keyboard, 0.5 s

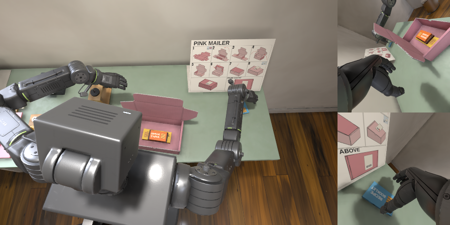R 408 971 486, 4 100 6, 97 -5 23, 74, tips 12 -5 105, 18 82 105, 3 83 105, -11 83 102, -23 80 90. L -238 811 470, 5 95 30, -100 2 9, 50, tips 12 -8 105, 17 -71 105, 3 -71 106, -10 -71 102, -23 -72 92. Base. Camera 1042, 0 92 39, 100 0 0

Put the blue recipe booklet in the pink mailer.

R> d3 f39 k3 j1
